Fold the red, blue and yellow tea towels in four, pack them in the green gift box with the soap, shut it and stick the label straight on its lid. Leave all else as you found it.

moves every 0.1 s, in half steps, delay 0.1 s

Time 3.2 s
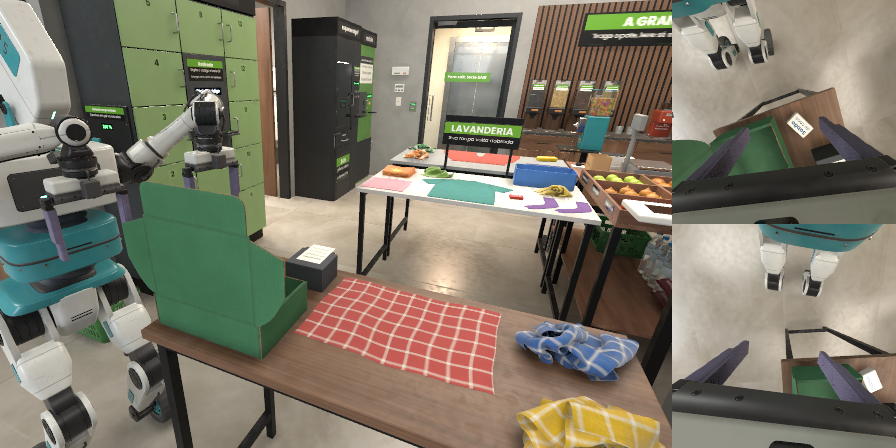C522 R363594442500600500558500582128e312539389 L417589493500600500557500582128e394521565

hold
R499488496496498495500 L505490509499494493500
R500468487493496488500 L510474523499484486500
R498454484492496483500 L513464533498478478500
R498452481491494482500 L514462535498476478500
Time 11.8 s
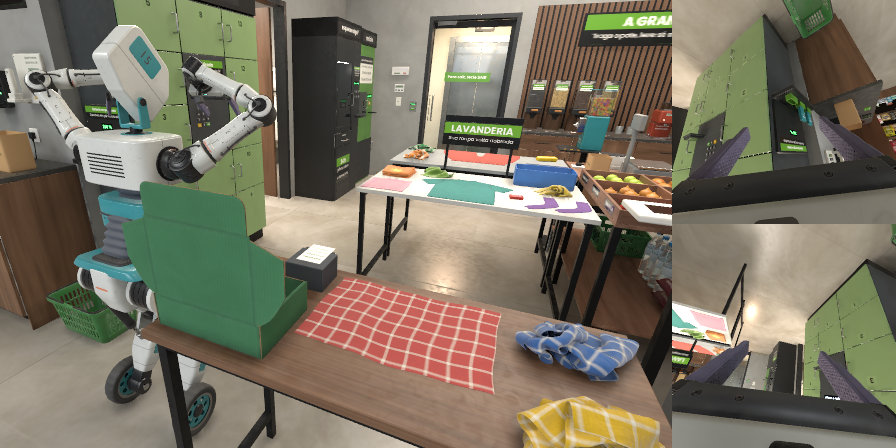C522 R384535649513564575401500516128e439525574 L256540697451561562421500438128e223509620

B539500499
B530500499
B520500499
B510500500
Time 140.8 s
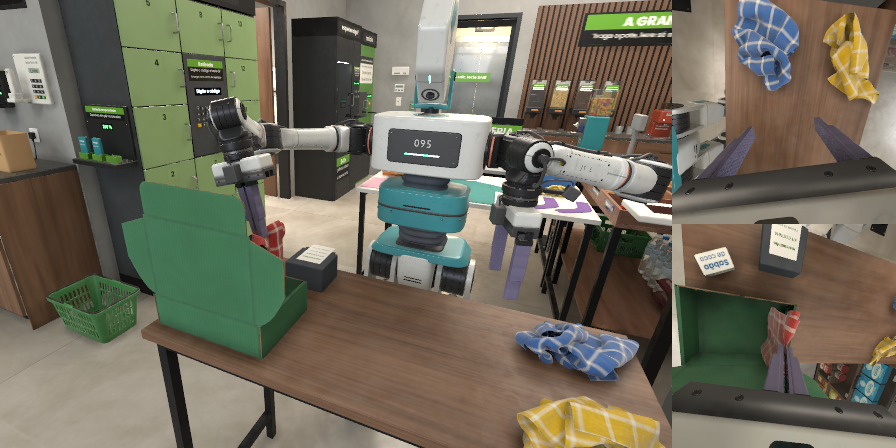C522 R461582436523597489589474462004e450540515 L589597417500600500485500401110e661545435

R525496490
R525498490
R523500490502500499500
R512504493
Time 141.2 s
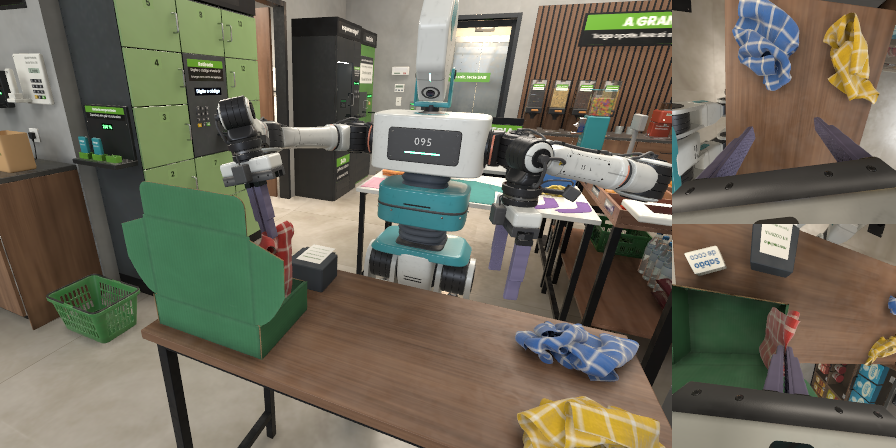C522 R466582434523597489589474462004e452539513 L589597417500600500485500401110e661544435

R503510498
R498514501
R498514501
hold
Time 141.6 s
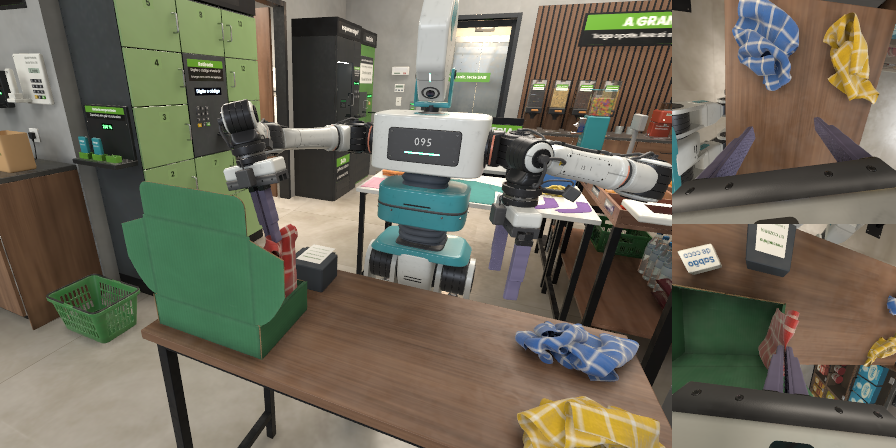C522 R468584433524597490589474462004e452540512 L589597417500600500485500401110e661544435

hold
hold
hold
hold
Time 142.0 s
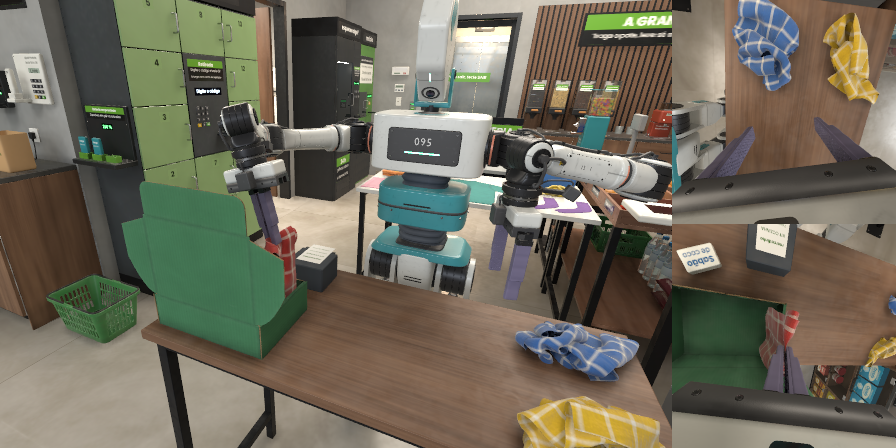C522 R468585433524597490589474462004e452540512 L589597417500600500485500401110e661544435

hold
hold
hold
hold
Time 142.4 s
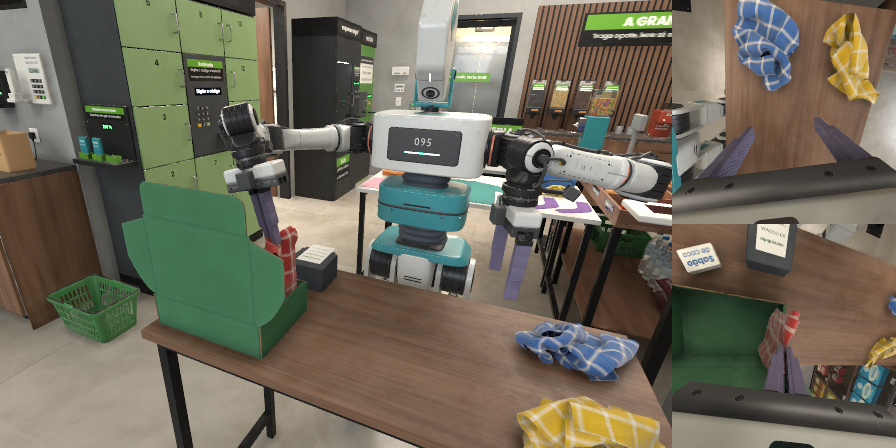C522 R468585433524597490589474462004e452540512 L589597417500600500485500401110e661544435

hold
hold
hold
hold
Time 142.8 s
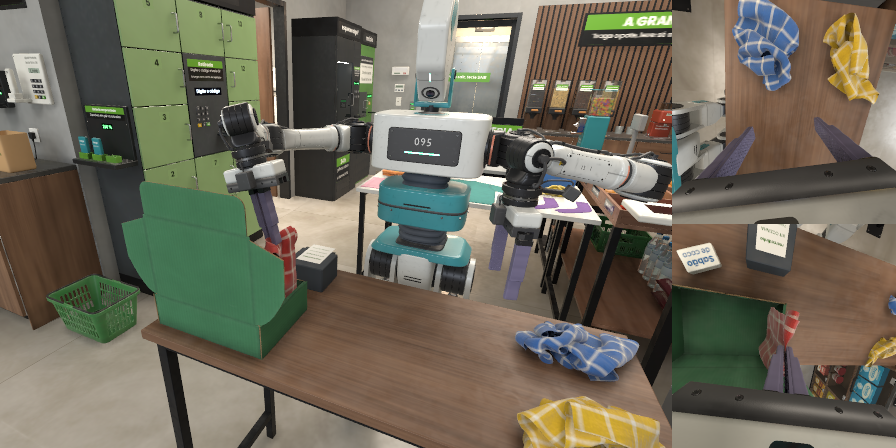C522 R468585433524597490589474462004e452540512 L589597417500600500485500401110e661544435

hold
hold
hold
hold
